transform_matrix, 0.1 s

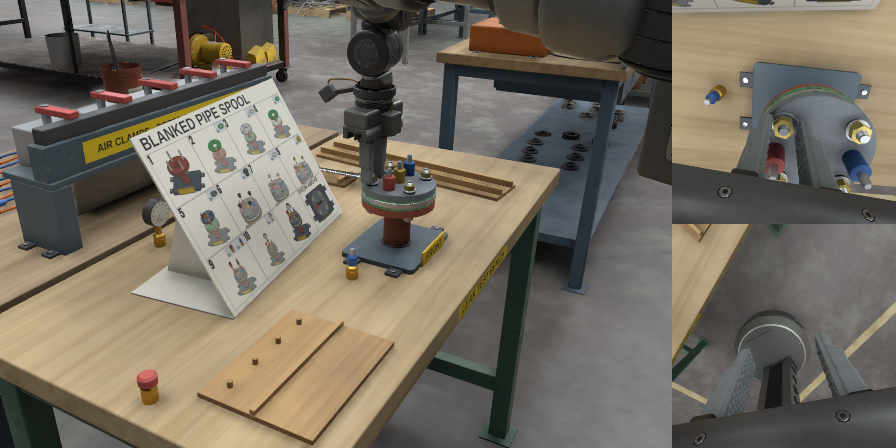R 426 -329 318, 0 0 -100, -27 -96 0, 57. L 605 146 148, 0 0 -100, 29 -96 0, 23. Base. Camera -201 807 541, 73 -53 -42, -59 -81 0
right matrix: 0.964 -0.267 0.002 0.426 -0.267 -0.964 0.000 -0.329 0.002 -0.001 -1.000 0.318; gripper: 0.057
left matrix: 0.956 0.293 -0.001 0.605 0.293 -0.956 -0.002 0.146 -0.001 0.002 -1.000 0.148; gripper: 0.023
base: 0.000 0.000 0.000

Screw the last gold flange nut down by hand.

right matrix: 0.964 -0.267 0.002 0.426 -0.267 -0.964 -0.001 -0.329 0.002 0.000 -1.000 0.318
left matrix: 0.672 0.741 0.001 0.605 0.741 -0.672 -0.002 0.146 -0.001 0.002 -1.000 0.149
